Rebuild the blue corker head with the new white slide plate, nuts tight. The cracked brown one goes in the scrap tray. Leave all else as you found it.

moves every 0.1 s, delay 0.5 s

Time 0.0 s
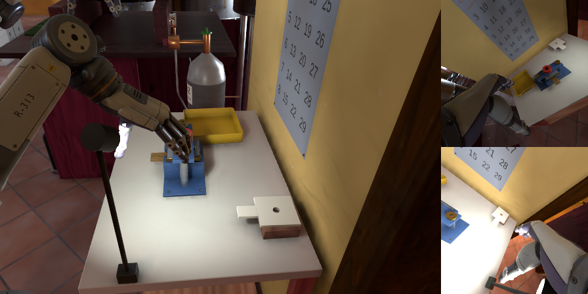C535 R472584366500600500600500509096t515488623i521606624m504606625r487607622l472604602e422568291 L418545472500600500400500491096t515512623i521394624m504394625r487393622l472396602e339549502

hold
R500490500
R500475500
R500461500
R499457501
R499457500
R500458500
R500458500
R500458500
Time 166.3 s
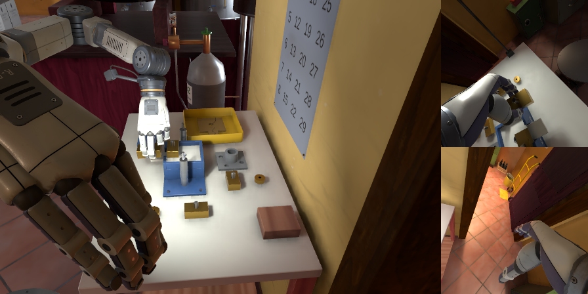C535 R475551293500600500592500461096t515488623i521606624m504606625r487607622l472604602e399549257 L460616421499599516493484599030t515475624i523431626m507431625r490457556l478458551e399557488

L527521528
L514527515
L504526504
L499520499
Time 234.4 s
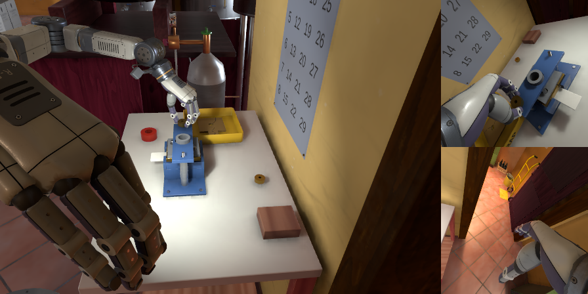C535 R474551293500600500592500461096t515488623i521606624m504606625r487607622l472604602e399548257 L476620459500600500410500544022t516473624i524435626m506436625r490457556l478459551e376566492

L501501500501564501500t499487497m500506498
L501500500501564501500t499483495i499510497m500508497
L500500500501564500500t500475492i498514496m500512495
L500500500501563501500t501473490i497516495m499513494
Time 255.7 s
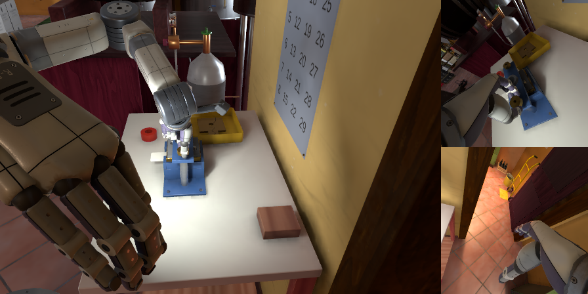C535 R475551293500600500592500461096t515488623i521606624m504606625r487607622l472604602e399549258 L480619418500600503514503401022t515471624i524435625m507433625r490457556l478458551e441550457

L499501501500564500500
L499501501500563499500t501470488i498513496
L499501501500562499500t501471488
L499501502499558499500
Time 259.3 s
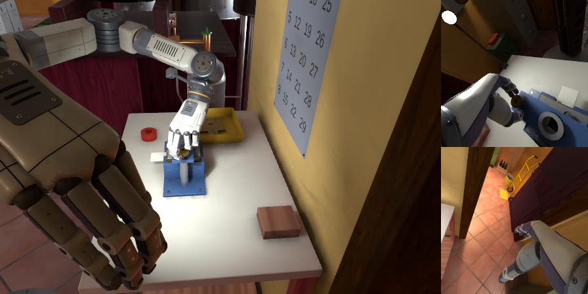C535 R475551293500600500592500461096t515488623i521606624m504606625r487607622l472604602e399549257 L480619419500600501536500593038t515480624i523427625m507427625r490460562l478461556e424557475

L500499499500454500500l501501501
L500500500500454500500
L500501500500454500500
L500500500500452499500
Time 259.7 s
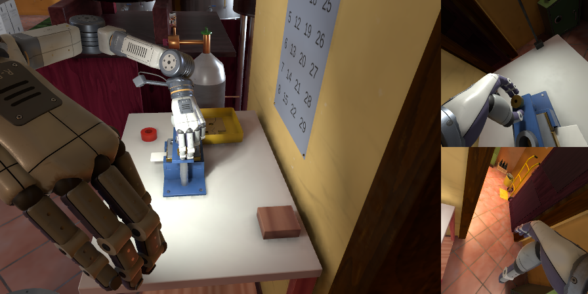C535 R475551293500600500592500461096t515488623i521606624m504606625r487607622l472604602e399549257 L480619419500600501461499592038t515480624i523427625m507427625r490460564l478460559e407563485

L501500500500450500500
L501499499500448499500
L501500499500443500500
Re500499500 L501500500500439500500e553482470
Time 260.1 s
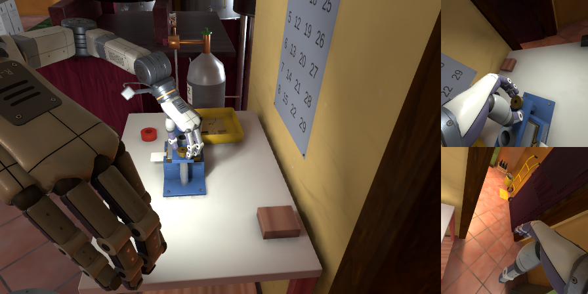C535 R475551293500600500592500461096t515488623i521606624m504606625r487607622l472604602e399549258 L480619419500600500415499553038t515480624i523427625m507427625r490460566l479461560e400566488

L501500500500437500500
L501499501501437500500
L500500500501437501500e549483456
L501500500501437501500
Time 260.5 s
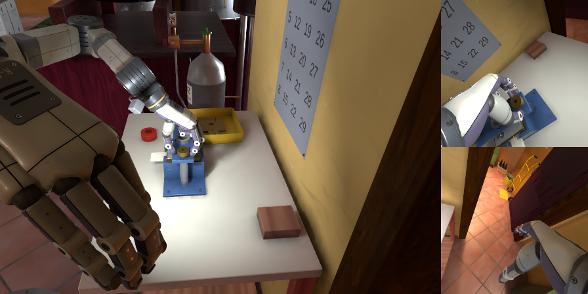C535 R475551293500600500592500461096t515488623i521606624m504606625r487607622l472604602e399549258 L480619419500600500400500490038t515480624i523427625m507427625r490460566l479461560e405564486

L501500500501437501500
L499500500501447502500t500490500i500509500m500505500
L499500500500469502500
L500500500500488501500t500494500i500505500
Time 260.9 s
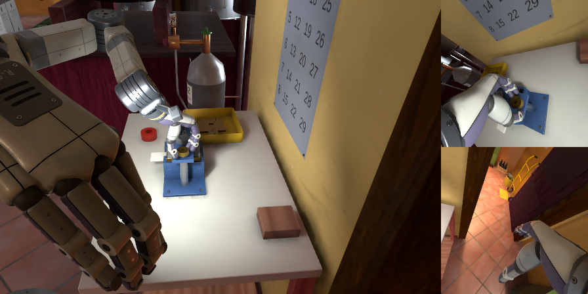C535 R475551293500600500592500461096t515488623i521606624m504606625r487607622l472604602e399549257 L480619419501600499439500421038t515480624i524427625m507427625r490460566l479461560e425557474

Lt500502500i500500499m500505500
Lt502489497i499507498m500505498r500500499l500500499
L500500500t503474491i498514496m499512495r500500497l500500497
Lt504469489i498516495m499513494l501500497
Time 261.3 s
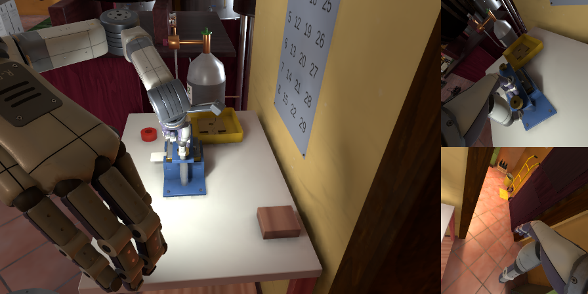C535 R475551293500600500592500461096t515488623i521606624m504606625r487607622l472604602e399549258 L480619419500600500510500400030t515476624i524431625m507430625r490460566l479461560e438555461

L500499500500503500500t503474491i498513496m499511495r500500497
L499499500500521500500i498513496m500512495r500500497l501499497
L500500500500543500500e484497520
L499500501500558500500r500500497
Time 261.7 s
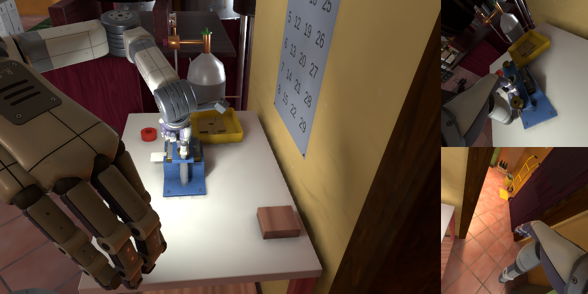C535 R475551293500600500592500461096t515488623i521606624m504606625r487607622l472604602e399549258 L480619419500600500514500401025t515473624i524434625m507433625r490460566l479461559e439555460

L499500501500562500500r500500497l500500498
L500500501500562500500t502471489i498514496m499513495l500500498
L500500501500562500500t502468487i498516495m499514494r500499497l500500498
L500500501500562499500t502465485i497517494m499516493l500499498
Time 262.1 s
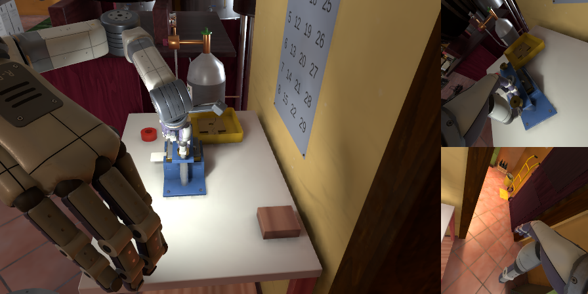C535 R475551293500600500592500461096t515488623i521606624m504606625r487607622l472604602e399549258 L480619419500600500498500400022t516471624i524435625m506433625r490460562l479460556e439555461

L500500501499562499500t501466486m500515494
L501500501499559500500t501469487i497515495m500514494r499499499e449518526
L501500502499554500500t500471488i498515495m501513495l500499499
L501500501499550500500t500472489i498514495r499499499
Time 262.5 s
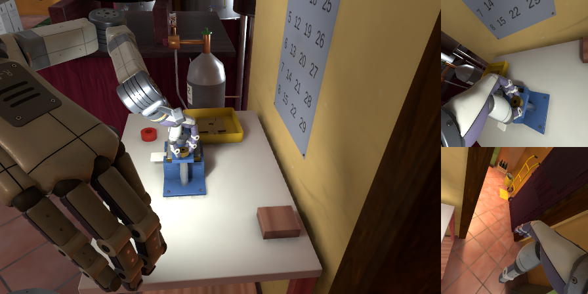C535 R475551293500600500592500461096t515488623i521606624m504606625r487607622l472604602e399549257 L480619419499600500426500432022t517472624i524436625m506434624r490460559l479460553e427557473

L501500501499548499500t499473490m500512496r500498499
L502500501499546499500t499475491i498513496m500511496
L502500501499545500500i499512496
L502500501499546500500t499476491
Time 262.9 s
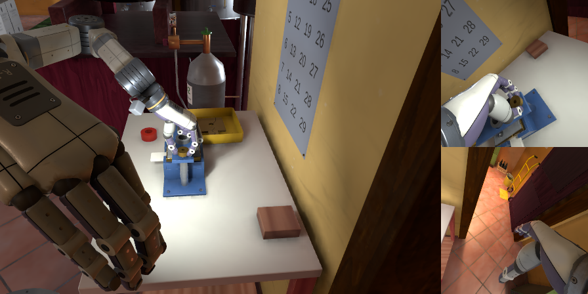C535 R474551293500600500592500461096t515488623i521606624m504606625r487607622l472604602e399549257 L480619418499600501400499506022t517471624i523436625m505434624r490459557l479459552e406563485

L502500501499547501500
L502500500500551501500t498477492i498511497
L502500500500554501500
Re499500500 L502500500499558501500e544484475
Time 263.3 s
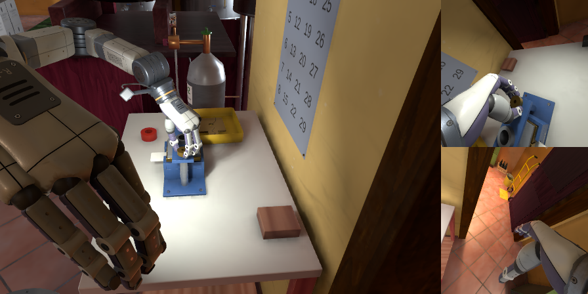C535 R474551293500600500592500461096t515488623i521606624m504606625r487607622l472604602e399549258 L479619419500600501423500564022t516471624i523435625m506433625r490457556l478458551e399565488

L502500499499560501500t498478492m500510496
L502499499500561501500i498510497
L502500499500563501500
L502500499500563501500t499477492i498511497m499511496e543487459
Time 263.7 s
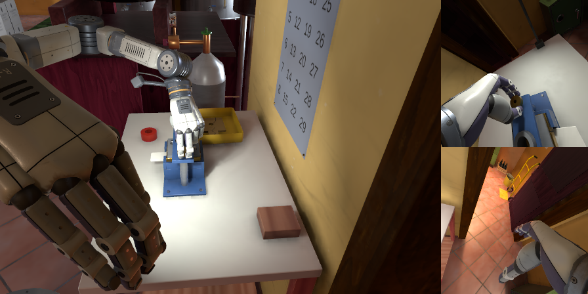C535 R474551293500600500592500461096t515488623i521606624m504606625r487607622l472604602e399549258 L480619419500600501476499597022t516471624i525436625m506433625r490457556l478458551e406563485

L501500498500563501500t500476491i497512496m499512495
L501500498501562501500
L501500498501561501500t500480493i498510497m500511496e524493468
L501499498501544501500t500491498i500504499m500504499
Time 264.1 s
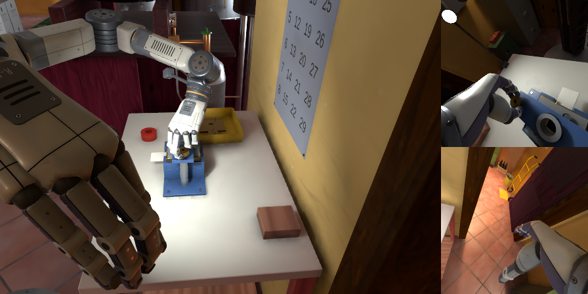C535 R475551293500600500592500461096t515488623i521606624m504606625r487607622l472604602e399549258 L480619419501600500552499585022t515471624i524436625m507433625r490457556l478458551e423558476

L500499498t500501500i501499500m500499500
L500500498500487500500t500503500i500497500m500497500
L500500499500460500500t499504500i500496500m500495500
L500500500500443500500t499507500i499493500m500493500r500502504l500501503e480504526
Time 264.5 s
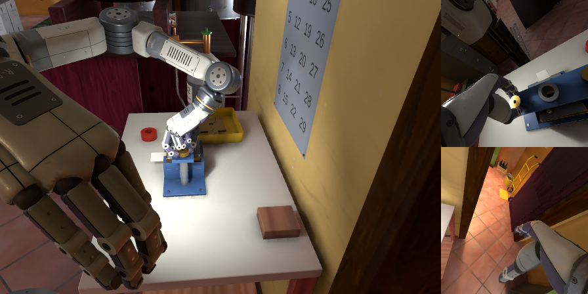C535 R475551293500600500592500461096t515488623i521606624m504606625r487607622l472604602e399548257 L480619419501600500598499519022t515471624i524436625m506433625r490457556l478458551e437554462

L500500500500438500500i499494500m500497500r500501503
L500499500499437500500t500503500i499496500r500502507l501502506
L499499500499438500500i500499500r500500504
L499499500499438500500i500501500r500500504l500500503
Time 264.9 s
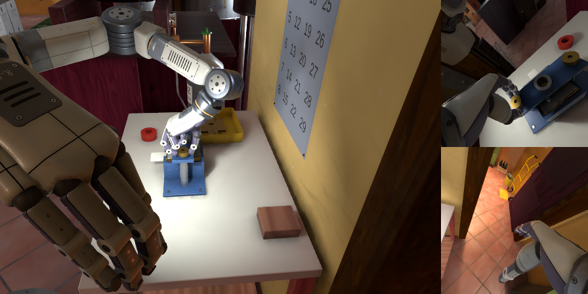C535 R475551293500600500592500461096t515488623i521606624m504606625r487607622l472604602e399549257 L480619419501600500600499504028t515474624i525432626m506430625r490457556l478458551e441553458

L499500500499438500500r500500502l500500502
L500500500499439500500r500500502l500500502
L500500500499441500500
L500499499500445499500r500501502
